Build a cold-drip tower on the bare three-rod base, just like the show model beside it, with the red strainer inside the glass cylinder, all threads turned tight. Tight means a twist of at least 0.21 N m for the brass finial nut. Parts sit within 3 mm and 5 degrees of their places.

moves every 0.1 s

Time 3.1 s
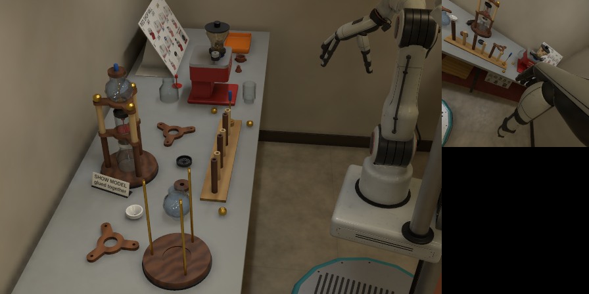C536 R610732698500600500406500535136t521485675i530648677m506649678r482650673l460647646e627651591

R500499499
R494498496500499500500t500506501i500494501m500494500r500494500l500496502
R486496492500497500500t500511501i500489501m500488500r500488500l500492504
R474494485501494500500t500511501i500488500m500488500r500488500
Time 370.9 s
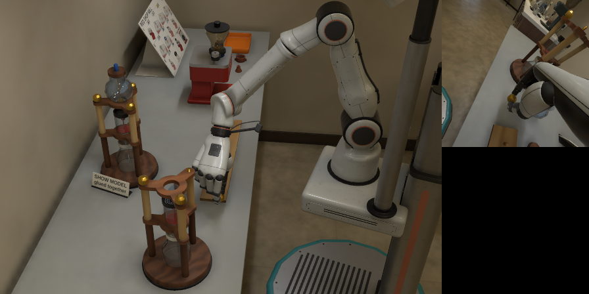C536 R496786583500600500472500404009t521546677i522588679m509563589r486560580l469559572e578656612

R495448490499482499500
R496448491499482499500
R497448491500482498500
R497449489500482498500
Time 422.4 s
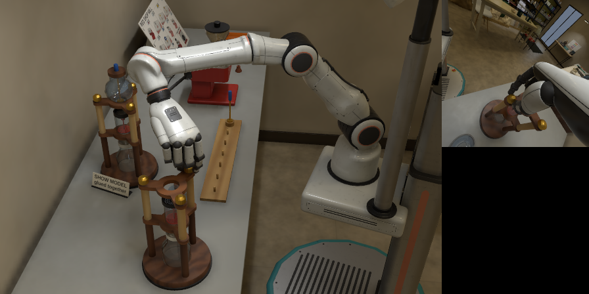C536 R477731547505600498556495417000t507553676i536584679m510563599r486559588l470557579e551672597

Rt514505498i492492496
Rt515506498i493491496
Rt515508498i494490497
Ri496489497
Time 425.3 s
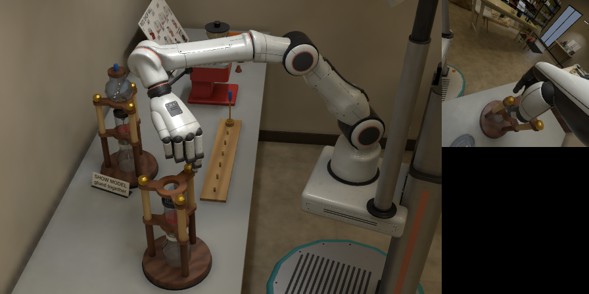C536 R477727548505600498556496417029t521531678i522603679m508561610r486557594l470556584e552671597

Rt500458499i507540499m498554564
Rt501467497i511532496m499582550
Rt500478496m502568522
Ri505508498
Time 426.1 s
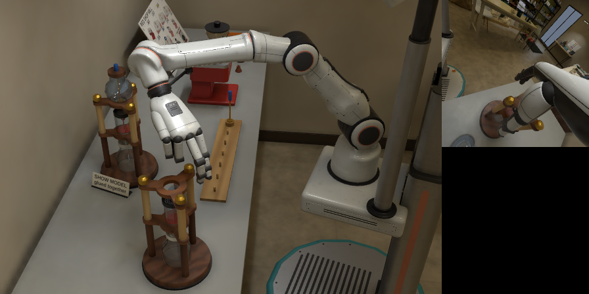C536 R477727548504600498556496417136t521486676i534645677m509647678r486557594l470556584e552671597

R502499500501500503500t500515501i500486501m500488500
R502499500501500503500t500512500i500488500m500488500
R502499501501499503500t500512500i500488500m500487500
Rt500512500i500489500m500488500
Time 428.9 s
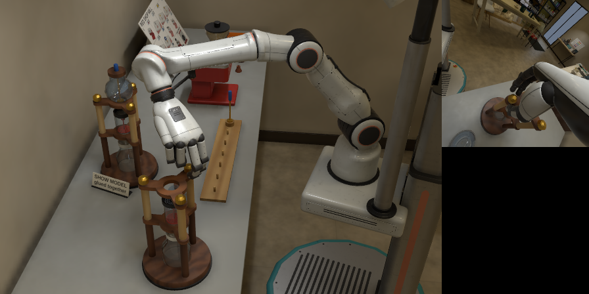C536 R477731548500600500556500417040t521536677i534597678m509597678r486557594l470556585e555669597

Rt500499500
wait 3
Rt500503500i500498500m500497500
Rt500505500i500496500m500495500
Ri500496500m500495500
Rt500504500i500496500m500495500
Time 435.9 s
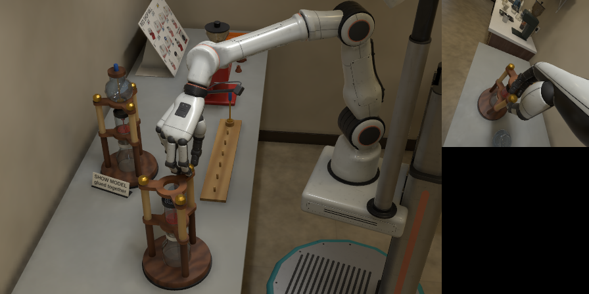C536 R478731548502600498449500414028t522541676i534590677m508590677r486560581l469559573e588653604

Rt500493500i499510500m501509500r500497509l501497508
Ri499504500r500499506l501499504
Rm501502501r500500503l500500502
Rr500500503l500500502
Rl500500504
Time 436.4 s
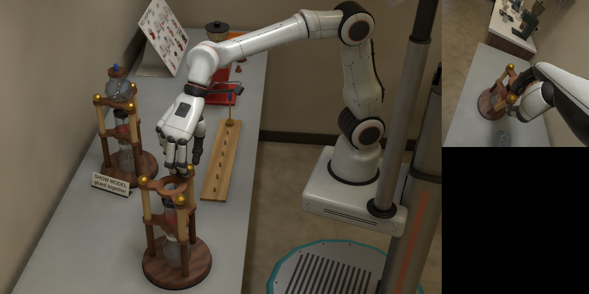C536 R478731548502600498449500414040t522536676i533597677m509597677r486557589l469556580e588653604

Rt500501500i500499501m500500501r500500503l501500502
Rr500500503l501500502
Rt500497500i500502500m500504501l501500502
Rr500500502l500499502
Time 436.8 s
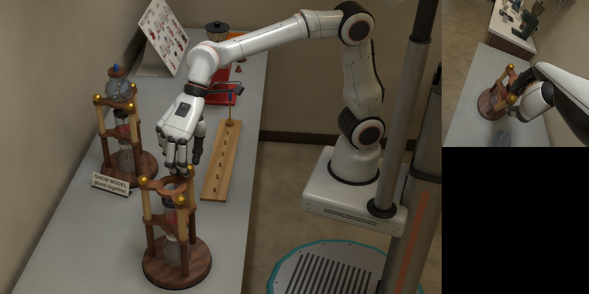C536 R478731548502600498449500414041t522535676i533597678m509597678r486557593l470556584e588653605

Rm500505501l500499501
Ri500501500
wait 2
R501500500500496500500t500502500i500498500m500499500
R501500500499492500500t500505500m500498500r500500499
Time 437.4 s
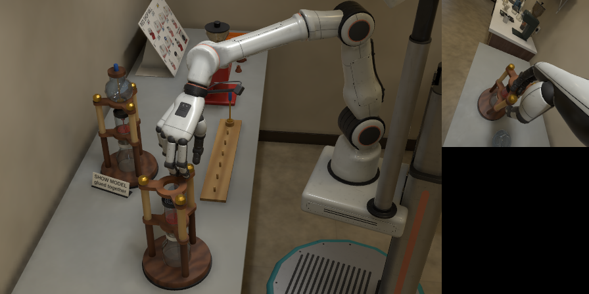C536 R478731548502600498451499413044t522534676i533598678m509599678r486557594l469555584e588653604

R500500501499487500500t501511498i500495499m500494498r500500496l501501497
R500500502500483500500t501517496i499492498m500491497r500500496l501501496
R500499501500482500500t499497501i500501501m500501501r500500502l501500501
R501499501500481500500t499491502r500500503l500500502
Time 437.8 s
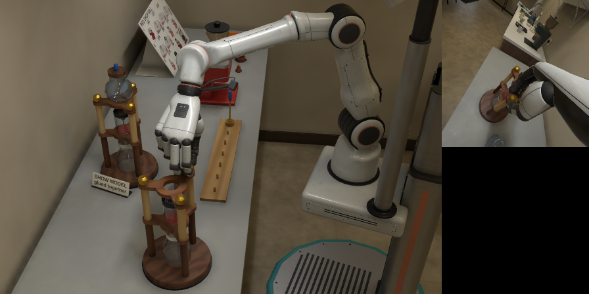C536 R478731548501600498472499404027t522544675i533592677m509592676r486557591l470556582e581655604

R501499500500481500500t499489502i501505501m500505502r500500503l500500502
R501499500500481500500t500496501l500500501
R500499501500481500500m500501500
R500499501500481499500t500501500
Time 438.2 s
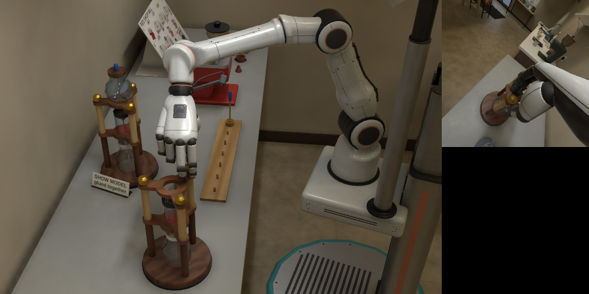C536 R478731548500600499501499400041t521535677i534597678m509597678r486557594l470556584e573658602

R501500500500481499500
R501500500500481500500
R501499500501481500500
R501499500501481499500
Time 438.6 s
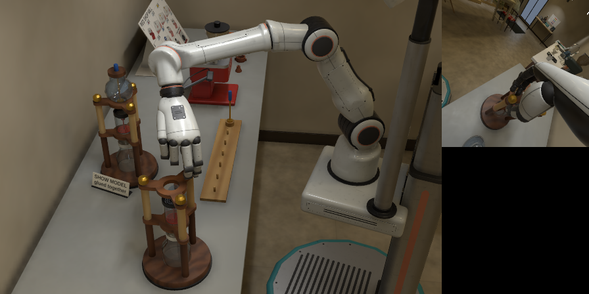C536 R478731548500600499529499404040t521536677i534597678m509597678r486557594l470556584e564663600

R501499500500481499500
R501499501500483500500
R501499501501486500500
R501499500501490499500
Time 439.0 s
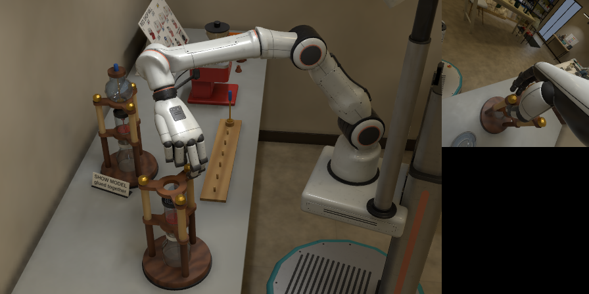C536 R477731548499600499552499415040t521536677i534597678m509597678r486557594l470556584e556668598

R501500500
hold
hold
R502499500500500500500
Rt500504500i500497500m500497500
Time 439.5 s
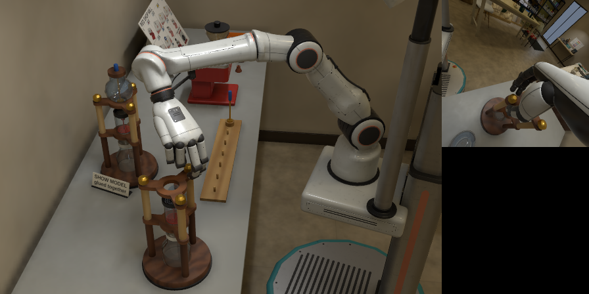C536 R477731548500600499556499417040t521536677i534597678m509597678r486557594l470556584e554669597

Rt500506500i500495500m500495500
R501498501i500495500m500495500
Rt500505500i500495500m500495500
R501499501t500505500i500495500m500500499
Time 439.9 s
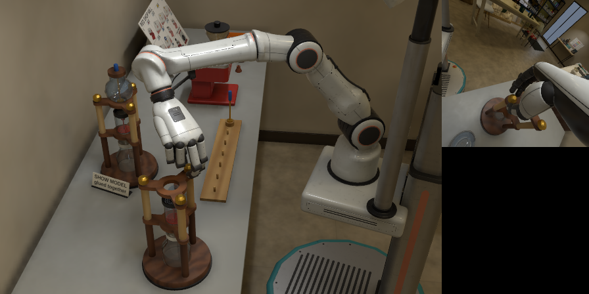C536 R477731547500600499556499417030t522541677i534592678m509593678r486557594l470556584e554669597

Rt500505500i500495500m500502500
Rt500500499i500495500
Rt500499499i500495500
Rt500506498i499498499m500498499
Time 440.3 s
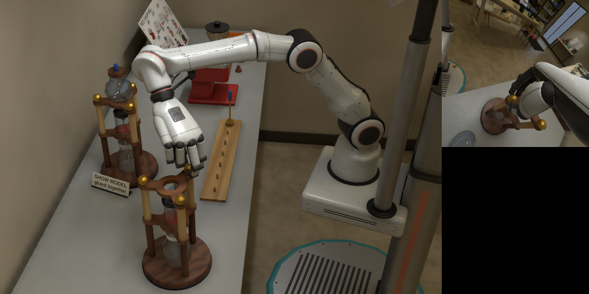C536 R477731548500600499556499417025t522543676i534586678m509593678r486557594l470556584e554669597

Rt501517496i498494498m500493498r500500496l500500497
Rt501518496m500493498l501501496
Ri499493498r500500496
Rt502518494i499490496m500496498r500500496l501501496
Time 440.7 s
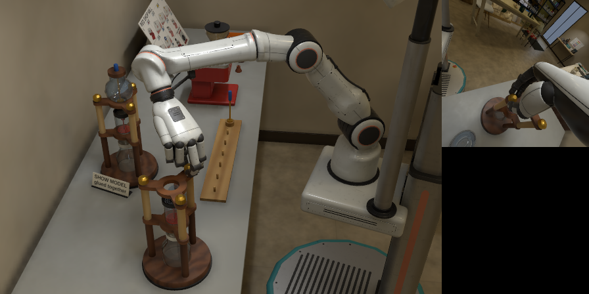C536 R477731548500600500556499417019t521547676i533587678m509588676r486557590l470557581e554669597

Rt502521494i498488496m499494498r500500496
Rt502524492i498487496m499493497r500501496l500501497
Rt503529490i497485495m499491497r500501496l500501497
R502499499500503500500t503530489i497484494m500491496r499501496l500501497
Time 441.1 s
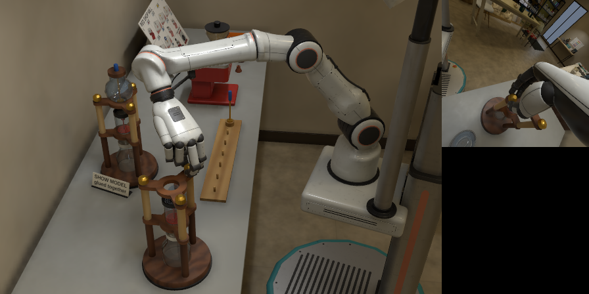C536 R477731548500600500556500417018t522548676i534586678m508587676r486558585l470558576e554669597

R502499499500506500500r499501496l500501497
R502499500500510500500l500501497
R502498500500514500500r500502498
R502498500499516501500
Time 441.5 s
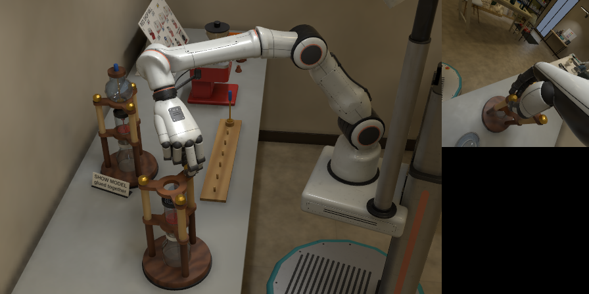C536 R477731548501600501543500410017t520548676i534585677m509587676r486559581l469559573e558666598

R501498500499516501500
R501498500499516501500t507529489r499502499
R501497500500516501500
R501497500500516501500
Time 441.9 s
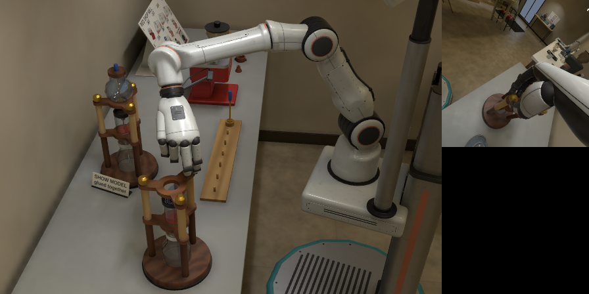C536 R478731548501600500521500402015t516550675i534584677m509587676r485561580l469559572e565662601

R501497500500516501500t512528490
R500497500500517501500
R500497500500516501500t515528490m499489495
R501496501500512501500
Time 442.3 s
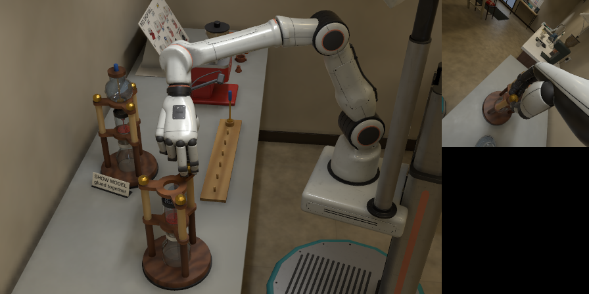C536 R478731548502600500498500400014t514550675i534583677m509588676r485561580l469559572e572658602

R500496501500509501500t516528490
R499496501500507501500
R500496501500506501500t517528490
R501499501500498500500
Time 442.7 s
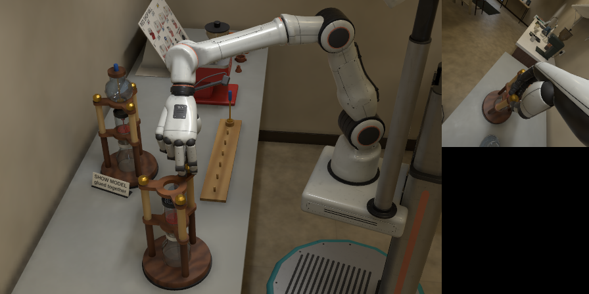C536 R478731548503600500489500401014t515550675i534583677m508588676r485561580l469559572e576657603

hold
Rt517528489
hold
hold
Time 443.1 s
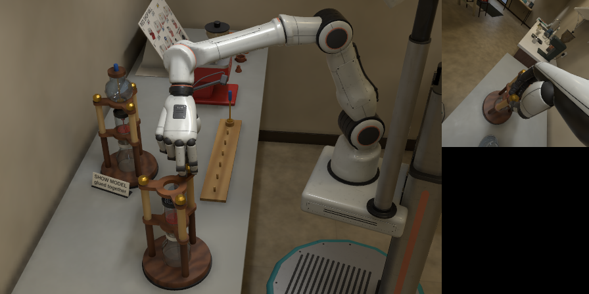C536 R478731548503600500493500400015t517550675i534583677m508589676r485561580l469559572e574657603

Rt510516496i498493498m500493498
Rt501501500i500499500m500499500
Rt500499500i500501500m500501500
Rt500499500i500501500m500501500
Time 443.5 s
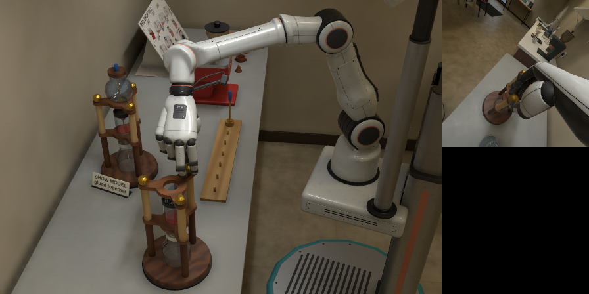C536 R478731548503600500492500400018t516548676i535584677m508590676r485561580l469559572e574657603

Rt501499500i500502500m500502500
Rt501498500i500503500m500502500
Rt502490500i500509500m500509501r500499502l500499502
Rt503490500i500511500m501512501r500497508l501497507
Rt504493501i499509501m501512502r500498505l501498505
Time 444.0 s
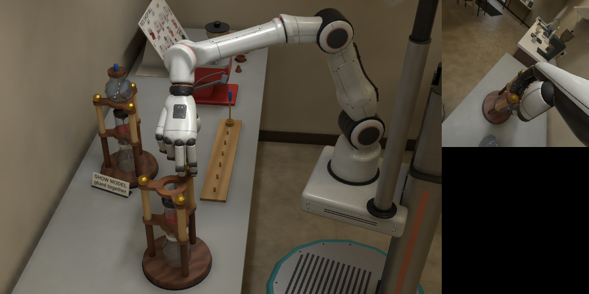C536 R478731548503600500492500400035t518539676i535594677m508597676r485559583l469558575e574657603

Ri499503501m501509502r501496506l502497505
Rm501507502r501497505l501498504
hold
Ri500499500m501504502r500500503l500500503
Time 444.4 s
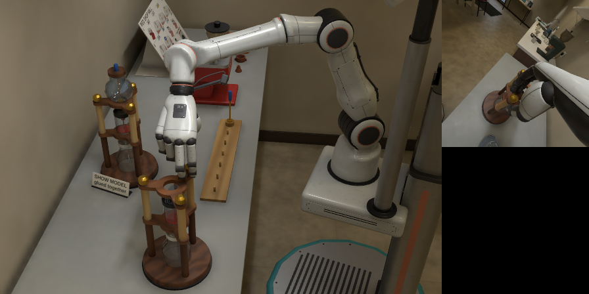C536 R478731549502600500492500400042t521537677i534596678m509604677r486556591l470555582e574657603

hold
Rm500503502r499501502l500501502
R501499501500500500500l500501502
Rm500502502r500501502
hold
Rm500500501
R501499501500500500500
Rm500499500
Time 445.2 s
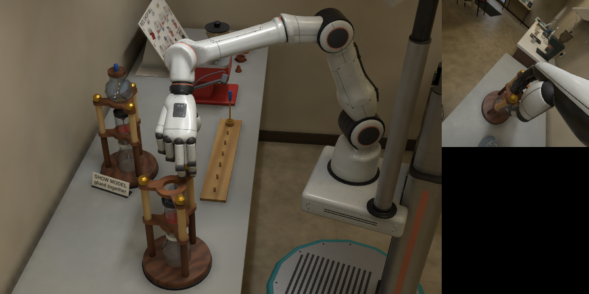C536 R478730549502600499492500400042t521537677i534596678m509604679r486557594l469556585e575657603

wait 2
Rt501497500i500503500m500502499
hold
Rm500501499
Rt500499500m500498500
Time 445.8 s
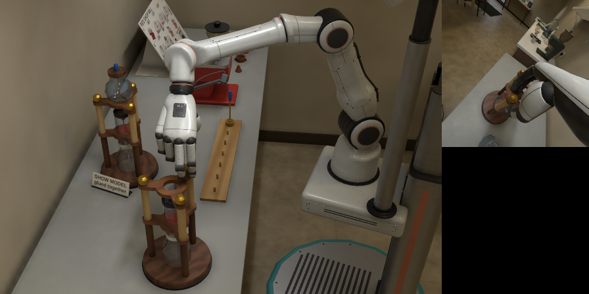C536 R478731549502600500492500400047t521534677i534599678m509605678r486557594l469556585e575657603

Rm500496500
Rm500496500
Rm500496500
R501498500
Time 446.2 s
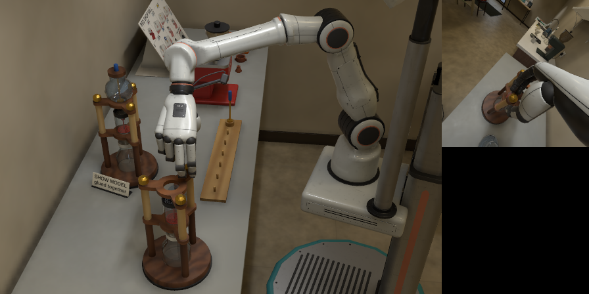C536 R478731549502600500492500400044t521534677i534599678m509600678r486557594l469556585e575657603

R502491500
R502484499500499500500t500502500i500498500m500498500
R501479493500496501500t500504499m500498499r500500499l501500499
R499479485501491501500t500501500m500499500r499500500l501500500
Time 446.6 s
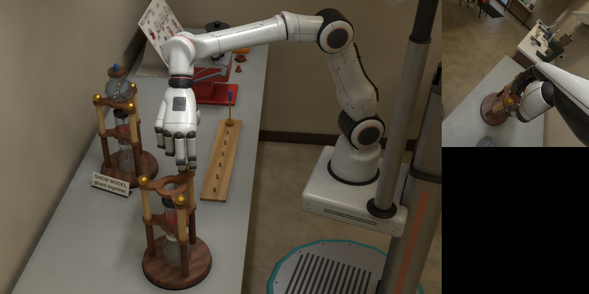C536 R478724546501600500496500400040t522537676i534597678m509597677r486557594l470556584e574657602

R498479473501487501500
R497481463500484501500
R496490456499482500500
R495502453500482499500r501500500
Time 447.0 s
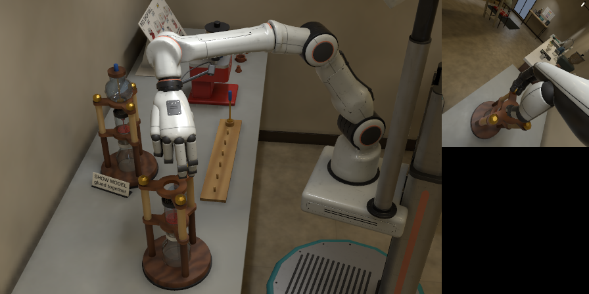C536 R476718530500600501521500402041t521535677i534597678m509598678r485557594l470556585e563664595

R494514456500482499500
R496520463499484500500
R498522477499490500500
R499519489499494501500
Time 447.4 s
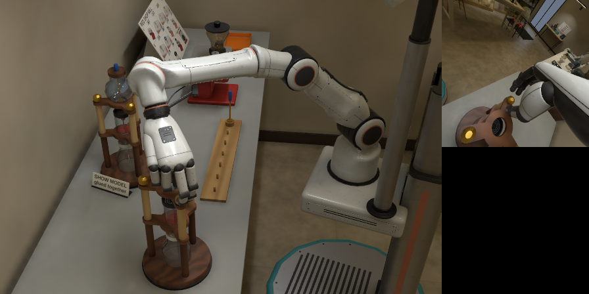C536 R475726516501600501539501408041t521535677i534597678m509598678r486557594l470556585e550676585

R500517497
R501515500
R501508501
hold
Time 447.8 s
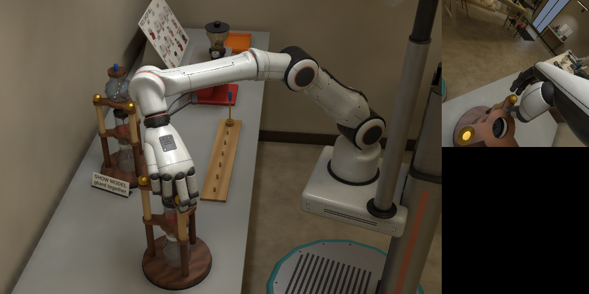C536 R474731515500600501541501409041t521536677i534597678m509598678r486557594l470556585e550676584

R501502501
hold
Rt500503500i500497500m500497500
Rt500505500i500494500m500495500
Rm500495500
Rt500506500i500494500m500495500
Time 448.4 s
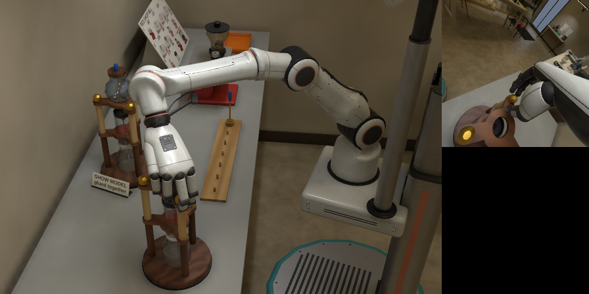C536 R474731515500600501541501409034t521537677i534592678m509593678r486557594l470556585e550676584

Rt500506500i500494500m500495500
Rt500507500i500494500m500495500
R501502500499500499500t500508499i500494500m500495500
Rt500509499i500499500m500495500
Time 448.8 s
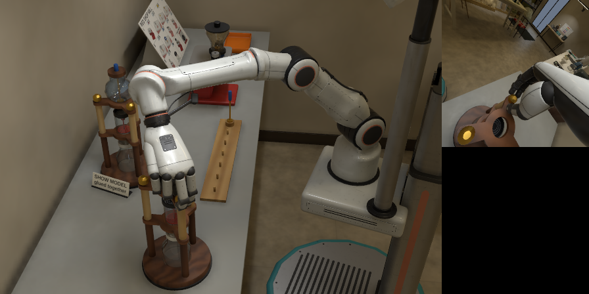C536 R474731515500600501541501409024t521541677i534586679m509587678r486557594l470556585e550676584

Rt500508499m500494500
Rt500507498i499495498m500497498
Rt502518495i498488497m499492496r499501496l500500497
Rt503529490i497483495m499487494r500500496l500500496
